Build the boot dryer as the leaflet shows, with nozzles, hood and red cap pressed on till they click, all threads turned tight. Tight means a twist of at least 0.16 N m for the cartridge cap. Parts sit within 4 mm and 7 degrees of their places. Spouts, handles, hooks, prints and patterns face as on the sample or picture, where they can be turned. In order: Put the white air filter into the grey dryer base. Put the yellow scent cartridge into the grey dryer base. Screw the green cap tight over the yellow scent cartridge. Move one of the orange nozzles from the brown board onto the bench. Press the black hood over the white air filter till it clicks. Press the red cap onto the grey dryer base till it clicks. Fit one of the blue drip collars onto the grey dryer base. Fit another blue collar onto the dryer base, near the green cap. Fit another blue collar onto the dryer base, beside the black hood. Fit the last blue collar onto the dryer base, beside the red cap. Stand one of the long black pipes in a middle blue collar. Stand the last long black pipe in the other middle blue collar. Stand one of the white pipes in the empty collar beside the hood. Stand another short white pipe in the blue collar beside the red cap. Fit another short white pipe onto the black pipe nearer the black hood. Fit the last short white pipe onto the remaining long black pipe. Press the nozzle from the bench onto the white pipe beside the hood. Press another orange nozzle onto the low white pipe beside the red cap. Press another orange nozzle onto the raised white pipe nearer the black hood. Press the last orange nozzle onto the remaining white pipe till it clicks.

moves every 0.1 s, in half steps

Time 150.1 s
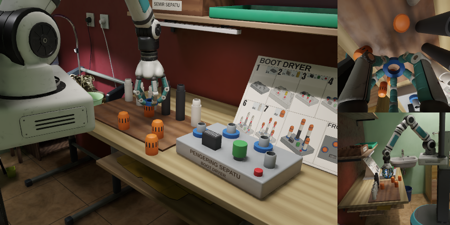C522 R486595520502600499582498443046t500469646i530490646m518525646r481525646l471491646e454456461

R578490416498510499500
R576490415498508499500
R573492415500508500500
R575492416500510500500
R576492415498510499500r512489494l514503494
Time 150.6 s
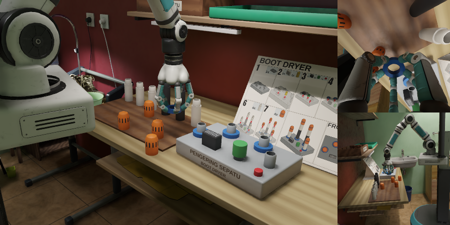C522 R506593498501600499577499436046t500469646i530490646m518525646r481525646l471491646e462452449

R577492417498510499500
R575492416498510499500
R575492416500510500500
R575492416500508500500
R575492413498508499500
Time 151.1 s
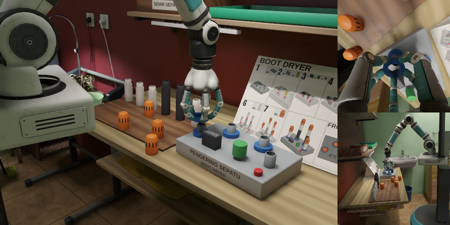C522 R527591476500600499571499429046t500469646i530489646m518525646r482526646l471491646e471452439

R575492413498510499500
R573492415500510500500
R573494415500510500500
R573496415500510497500
R576496415500508497500
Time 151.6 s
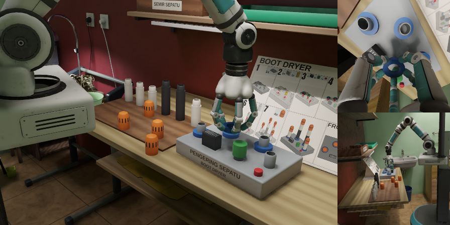C522 R545590456500600499565499424046t500469646i530489646m518525646r482526646l471491646e480455429

R573498415500508500500
R571504418500510500500
R566512425498508499500
R552518441498506499500
R532520461
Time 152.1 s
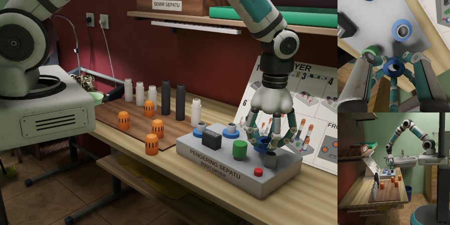C522 R566593434500600499558499419046t500469646i530489646m518525646r482526646l471491646e490462421

R513512482
R502502494
hold
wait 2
Ri485507493l514502494
R497498500
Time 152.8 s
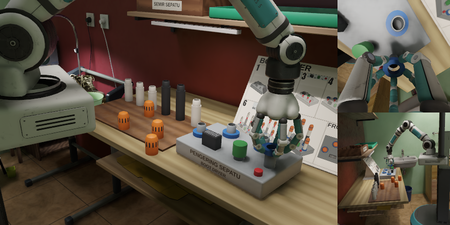C522 R568594432500600499558499418046t500469646i530490646m518525646r482526646l471491646e492464420

R496498502
hold
hold
hold
R498506499501502498500
R498516499
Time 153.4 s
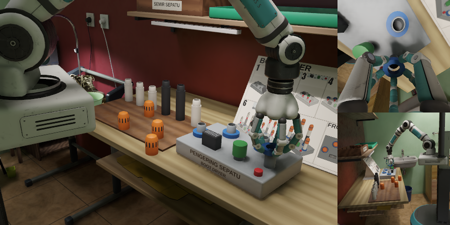C522 R567595432501600499557499418046t500469646i530490646m518525646r482526646l471491646e492464420

R498524499
R500528500
R498530499
R498530499
R498528499
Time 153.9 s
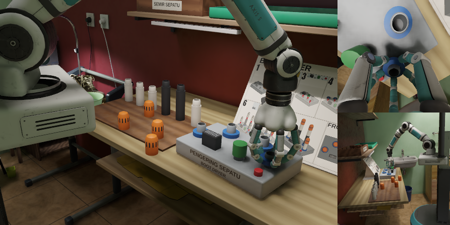C522 R567602432501600499557499418046t500469646i530490646m518525646r482526646l471491646e495468421

R498520499
R498510499
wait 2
R500500500t500505498i493504497m495493497r506494497l507501497
R500498500t500499500i499500500m500499500r500499500l501500500
Ri501500500m500501500r500501500l499500500
Rm500501500r500501500
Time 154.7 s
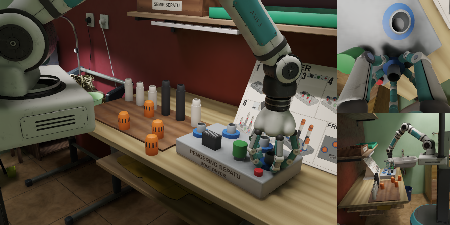C522 R567605432501600499557499418049t500468646i532489647m519526647r480527647l470490646e496470421

Rt500499500m500501500r500501500l499500500
Ri501500500m501501500r500501500
Rt500495500i504499500m503503500r498504500l496498500
R498496499t500496500i505499500
R497480500500498500500i503499500
R495460504i501500500m501502500r499501500l498499500
R487442518501496498500
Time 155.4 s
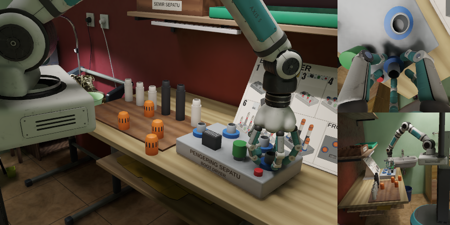C522 R567602433501600499558499418058t500463646i536488647m522530647r478531647l465489646e495467421

R475434536503492500500t500499500l499500500
R463442560503490500500
R455456581503488500500
R451470593503488500500
R449476594504488498500
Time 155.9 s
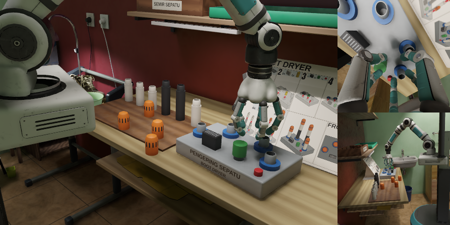C522 R558589450502600501565500424060t500462646i536488647m522530647r478531647l465488646e484457427

R448480593504486498500
R448482593504486498500
R448484596504488498500
R447484595504488498500
R448482593504486498500
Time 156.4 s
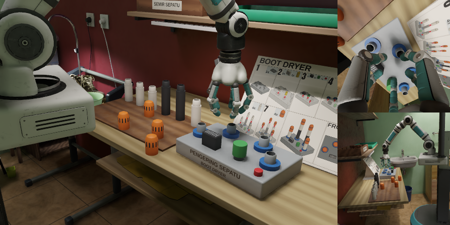C522 R544584476504600504574500433060t500462646i536488647m522530647r478531647l465488646e475453436

R451482593504486498500
R449484594504488498500
R449484594504488498500
R448486593505488496500
R448488593505488496500
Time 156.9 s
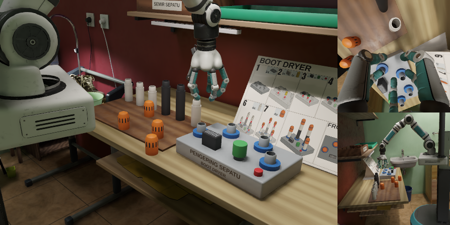C522 R532581499506600507581499441060t500462646i536488647m522530647r478531647l465488646e467453445

R449488594505488496500
R451490593505488496500
R450494590504488498500
R454496585504488498500
R465502566504490498500
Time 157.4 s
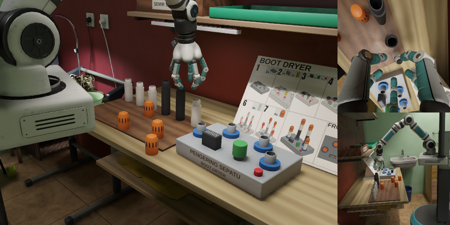C522 R518579525508599511587498450060t500462646i536488647m522530647r478531647l465488646e462455455

R475504544502494497500
R487502520
R496498505503498500500
R500498497
hold
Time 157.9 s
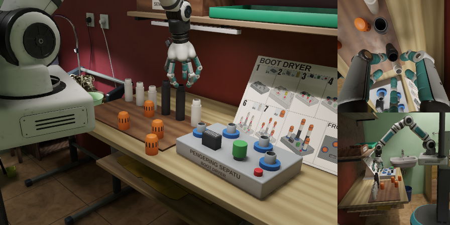C522 R514580533509599513589498454060t500462646i536488647m522530647r478531647l465488646e461457458

hold
hold
hold
R501496496
hold
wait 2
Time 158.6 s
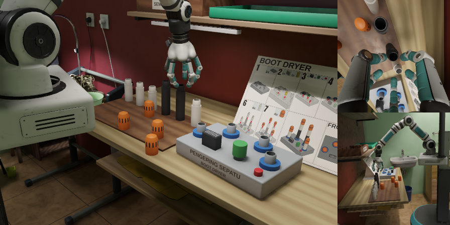C522 R514579533509599513589498454060t500462646i536488647m522530647r478531647l465488646e461457457

R494506508
R488512519500498500500
R487520520498496499500
R490528517498494499500
R494534511
